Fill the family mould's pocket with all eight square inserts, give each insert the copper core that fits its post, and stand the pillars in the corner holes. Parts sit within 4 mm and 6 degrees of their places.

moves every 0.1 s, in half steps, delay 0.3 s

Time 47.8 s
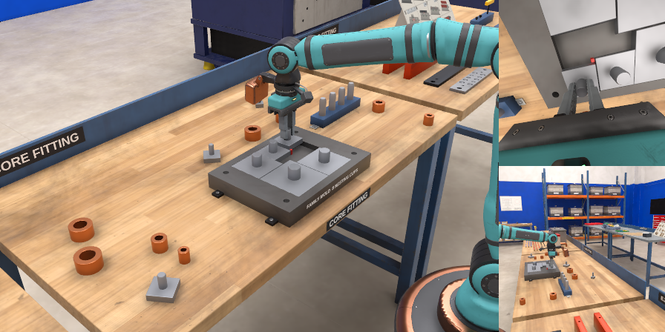C532 R520675575500600499434499425020

R502506500
hold
hold
R502502502500500500511
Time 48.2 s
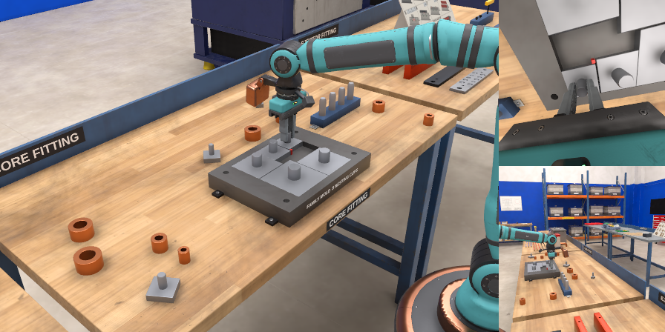C532 R520677575500600500434500425020

R502500500
R502496500
R502482498
R502466498
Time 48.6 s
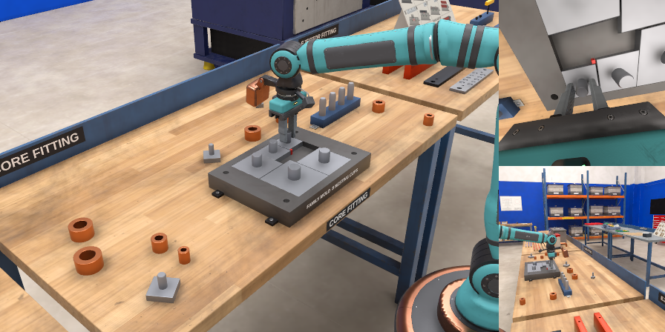C532 R520678575500600500434500425031

R499442494
R496422484500498500500
R480424454500494500500
R463444418500490500507
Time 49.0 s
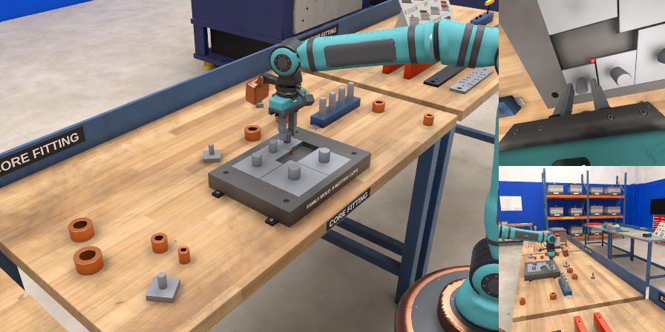C532 R520673575500600500434500425031

R446470388500486500500
R438488373500484500500
R438498367498484500500
R438504367498484500500
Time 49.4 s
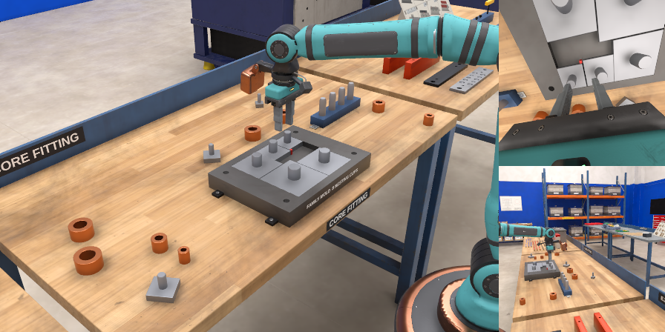C532 R514664565500600500438500422038

R436506367498484500500
R435508365498484500500
R435508365498484500500
R437508365500484500500
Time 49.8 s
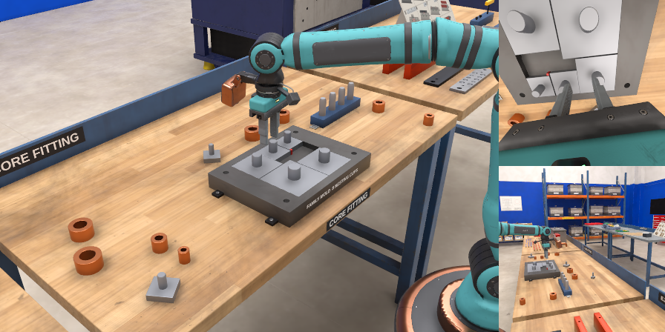C532 R503664543500600500445500416038

R438508367500484500500
R438508367498484500500
R436508367498484500500
R436508367498484502500
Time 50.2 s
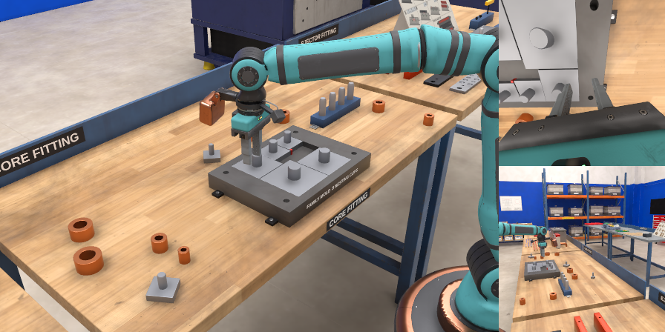C532 R493665522500600501453501412038

R435508365498486502500
R438506367498486502500
R438506367498484500500
R438508367500484500500
